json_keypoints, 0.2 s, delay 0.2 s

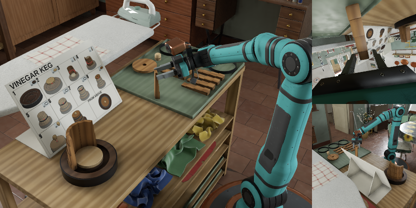R 619 -57 130, 64 72 -27, -74 67 0, 48. Camera -172 965 938, 49 -63 -60, -79 -62 0
{"arm": {"points": [541.8, -143.1, 163.3, 644.3, -80.1, 130.4, 593.5, -34.5, 130.3]}}

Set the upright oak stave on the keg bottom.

{"arm": {"points": [535.2, -120.8, 185.8, 637.6, -83.3, 125.1, 600.5, -27.0, 135.6]}}
